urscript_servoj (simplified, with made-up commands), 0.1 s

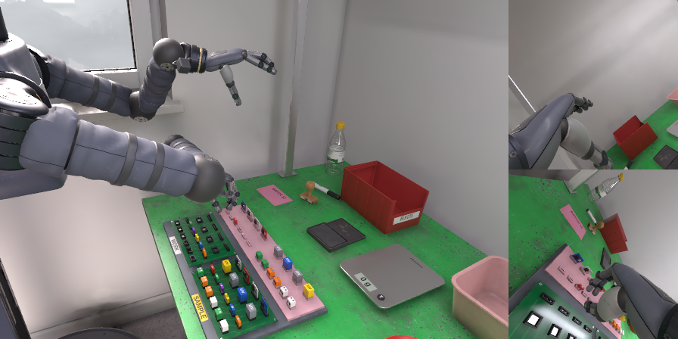R joints 64 5 -98 88 24 -102 82, 508 -7 835, 1 -42 -91, 100 -6 4, 14, tips 14 32 125, 24 61 125, 7 62 125, -10 40 63, -21 39 59. L joints 60 13 -50 117 4 -83 47, 587 -26 1192, 64 -18 -74, -72 20 -67, 96, tips 15 12 123, 21 -106 124, 4 -106 125, -13 -107 122, -28 -104 102. Torso joints 725. Base. Camera 164 -823 1421, 42 78 -46, 89 -46 3
right: servoj([1.1154, 0.0849, -1.7051, 1.5286, 0.4164, -1.7869, 1.4272])
right: rq_move(217)
right: set_thumb([0.014, 0.032, 0.125])
right: set_index([0.024, 0.061, 0.125])
right: set_middle([0.007, 0.062, 0.125])
right: set_ring([-0.010, 0.040, 0.063])
right: set_little([-0.021, 0.039, 0.059])
left: servoj([1.0441, 0.2296, -0.8678, 2.0364, 0.0670, -1.4425, 0.8210])
left: rq_move(0)
left: set_thumb([0.015, 0.012, 0.123])
left: set_index([0.021, -0.106, 0.124])
left: set_middle([0.004, -0.106, 0.125])
left: set_ring([-0.013, -0.107, 0.122])
left: set_little([-0.028, -0.104, 0.102])
set_torso([0.725])
set_base([0.000, 0.000, 0.0000])

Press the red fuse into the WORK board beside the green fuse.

right: servoj([1.1073, 0.0954, -1.7098, 1.4264, 0.4073, -1.6649, 1.3833])
right: set_thumb([0.014, 0.033, 0.124])
right: set_ring([-0.010, 0.040, 0.065])
left: servoj([1.0433, 0.2299, -0.8684, 2.0364, 0.0666, -1.4419, 0.8213])
